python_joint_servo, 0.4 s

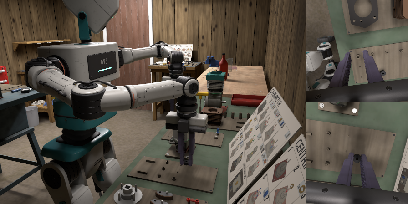R joints 82 26 -84 79 -98 90 -39, 534 -131 51, 0 0 -100, 100 3 0, 18. L joints 98 64 -98 124 -87 88 -29, 373 264 96, 0 0 -100, 100 3 0, 30. Torso joints 389. Base. Camera 732 -863 480, -38 88 -28, 92 39 -3
right.servo_j([1.430, 0.451, -1.471, 1.377, -1.704, 1.578, -0.681])
right.gripper.move(0.018)
left.servo_j([1.712, 1.121, -1.707, 2.158, -1.524, 1.529, -0.512])
left.gripper.move(0.030)
torso.move(0.389)
base.move(0.000, 0.000, 0.000)

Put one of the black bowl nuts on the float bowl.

right.servo_j([1.568, 0.421, -1.407, 1.374, -1.601, 1.729, -0.855])
right.gripper.move(0.008)
